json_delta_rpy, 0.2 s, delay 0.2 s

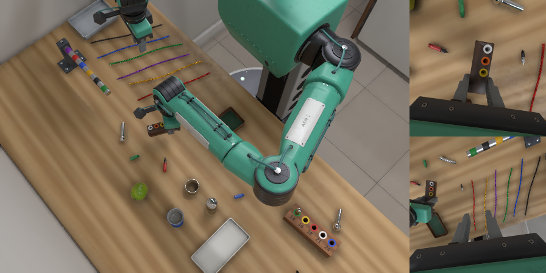R 435 -181 1069, 5 -2 -100, -18 -98 1, 30. L 491 4 878, 7 -5 -100, -50 -86 1, 31. Camera 755 493 2051, -25 -30 -92, -76 65 -1

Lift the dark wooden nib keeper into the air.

{"right": {"position": {"x": 6.6, "y": 16.4, "z": -36.9}, "rotation": {"roll": -0.2, "pitch": -2.0, "yaw": 0.0}}, "left": {"position": {"x": 1.4, "y": 6.3, "z": -12.1}, "rotation": {"roll": -1.7, "pitch": -2.4, "yaw": -2.4}, "grip": 0.00}}
